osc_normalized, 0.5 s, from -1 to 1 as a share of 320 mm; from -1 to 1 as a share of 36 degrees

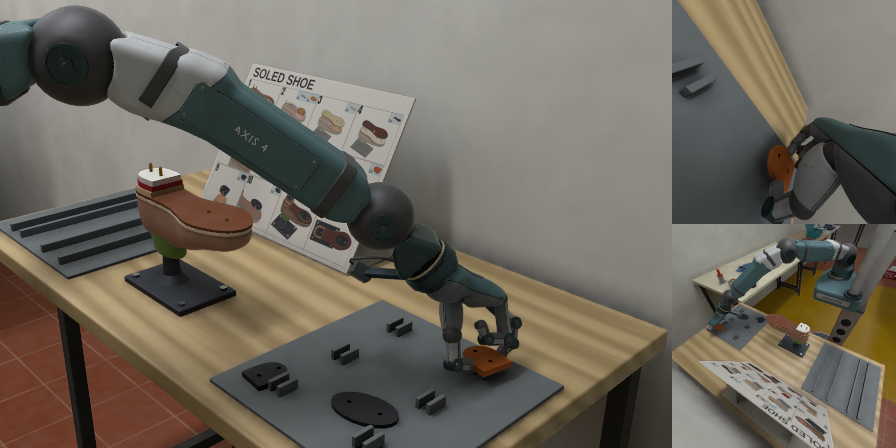R 576 584 798, 40 -9 -91, 22 98 0, 25, tips 16 19 106, 17 74 107, 6 44 66. Base. Camera 1028 -102 1306, -67 64 -37, 69 72 0

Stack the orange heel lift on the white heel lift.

[-0.015, -0.005, 0.073, -0.001, -0.002, 0.006, 0.78, 0.000, 0.000, 0.000, 0.000, 0.000, 0.000, 0.000, 0.000, 0.000, 0.000, 0.000, 0.000]
